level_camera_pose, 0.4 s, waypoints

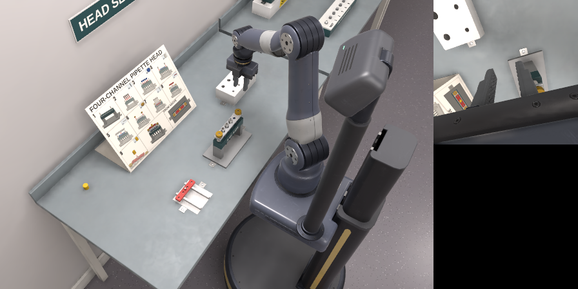R 99 1078 1114, 0 100 -1, 83 0 -56, 32. Base. Camera 1262, 0 79 61, 100 -1 0
R525769528500600499583500444032 B500500500

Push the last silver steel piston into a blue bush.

R535778567501600500583499444032
